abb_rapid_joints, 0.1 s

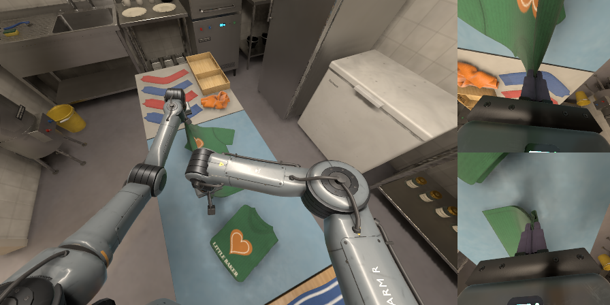R joints 87 -12 -103 85 -75 -6 147, 372 149 146, 7 6 -100, -64 77 0, 5. L joints 48 12 1 50 12 -84 19, 708 430 147, 23 18 -96, -64 77 0, 5. Torso joints 495. Base. Head 17 60. Camera 224 20 791, 48 15 -87, 30 -95 0
T_ROB_R: MoveAbsJ [87.0,-12.1,-102.8,84.6,-74.7,-6.1,146.7], vmax, fine, tool0;
T_ROB_R: g_MoveTo 4.8;
T_ROB_L: MoveAbsJ [48.3,12.1,1.0,49.9,11.8,-84.0,19.1], vmax, fine, tool0;
T_ROB_L: g_MoveTo 4.8;
Set_torso [494.8];
Set_base [0.0,0.0,0.0];
Set_head [17.3,60.1];

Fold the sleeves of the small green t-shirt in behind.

T_ROB_R: MoveAbsJ [86.7,-12.0,-103.3,84.6,-74.3,-6.4,146.6], vmax, fine, tool0;
T_ROB_R: g_MoveTo 0.0;
T_ROB_L: MoveAbsJ [48.3,12.0,1.1,49.1,11.6,-83.3,19.2], vmax, fine, tool0;
T_ROB_L: g_MoveTo 0.0;
Set_torso [520.7];
